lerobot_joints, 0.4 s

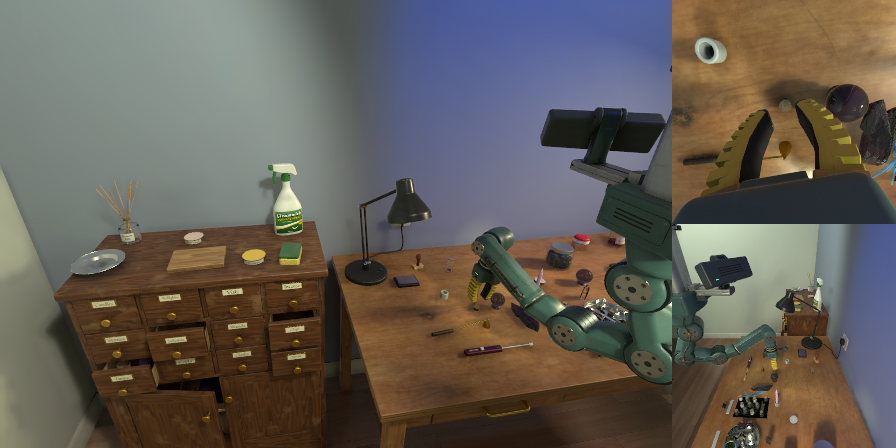R joints -22 -26 86 57 -1 -111 14, 380 85 52, 11 2 -99, 14 -99 0, 31. Torso joints 244. Base. Camera -479 717 778, 89 -15 -43, -17 -99 0
{"j1.pos": -22.3, "j2.pos": -25.8, "j3.pos": 85.6, "j4.pos": 57.0, "j5.pos": -1.3, "j6.pos": -110.8, "j7.pos": 13.8, "grip.pos": 33, "t1.pos": 243.8, "forward.pos": 0.0, "left.pos": 0.0, "turn_left.pos": 0.0}

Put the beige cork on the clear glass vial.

{"j1.pos": -22.4, "j2.pos": -26.1, "j3.pos": 84.8, "j4.pos": 56.9, "j5.pos": -1.5, "j6.pos": -110.0, "j7.pos": 13.9, "grip.pos": 32, "t1.pos": 243.7, "forward.pos": 0.0, "left.pos": 0.0, "turn_left.pos": 0.0}
